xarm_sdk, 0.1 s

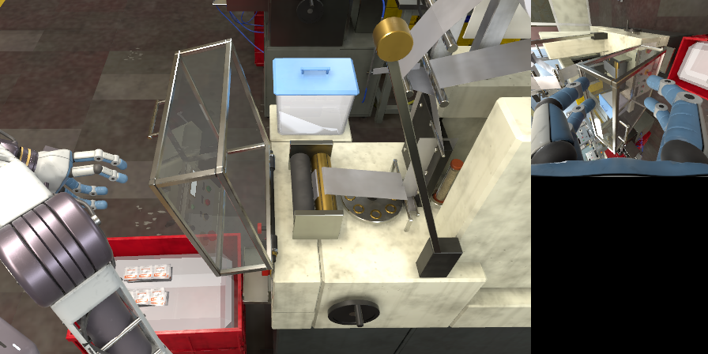R 538 149 1429, 17 -78 -60, -6 60 -80, 81, tips 18 -50 147, 18 47 147, -18 47 147, -18 -47 147. Camera -48 -167 2160, 64 -1 -77, -1 -100 1
arm.set_servo_cartesian([538.1, 149.0, 1429.0, -127.2, 3.1, -169.7])
arm.set_gripper_position(543)
arm.move_thumb(18.4, -49.8, 146.9)
arm.move_index(18.4, 46.8, 146.9)
arm.move_middle(-18.4, 46.8, 146.9)
arm.move_ring(-18.4, -46.8, 146.9)

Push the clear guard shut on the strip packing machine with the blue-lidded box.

arm.set_servo_cartesian([573.1, 173.2, 1387.5, -118.9, 6.6, -166.0])
arm.set_gripper_position(492)
arm.move_thumb(18.4, -45.8, 146.9)
arm.move_index(18.4, 41.8, 146.9)
arm.move_middle(-18.4, 41.8, 146.9)
arm.move_ring(-18.4, -41.8, 146.9)
